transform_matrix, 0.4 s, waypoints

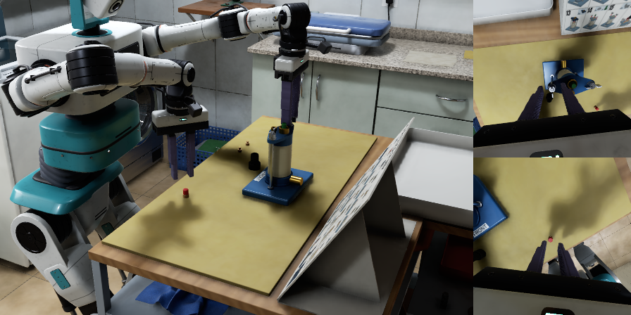R 347 -75 79, 0 0 -100, -74 -67 0, 30. L 568 114 192, 0 0 -100, -6 -100 0, 46. Base. Camera 910 -1219 713, -31 85 -42, 94 35 1
right matrix: 0.673 -0.740 -0.001 0.347 -0.740 -0.673 0.001 -0.075 -0.001 0.000 -1.000 0.079; gripper: 0.030
left matrix: 0.998 -0.061 -0.003 0.568 -0.061 -0.998 0.000 0.114 -0.003 0.000 -1.000 0.192; gripper: 0.046
base: 0.000 0.000 0.000

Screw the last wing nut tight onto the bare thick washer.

right matrix: 0.672 -0.740 0.000 0.347 -0.740 -0.672 0.001 -0.075 -0.001 -0.001 -1.000 0.079; gripper: 0.029
left matrix: 0.679 0.734 -0.002 0.568 0.734 -0.679 -0.003 0.113 -0.003 0.000 -1.000 0.192
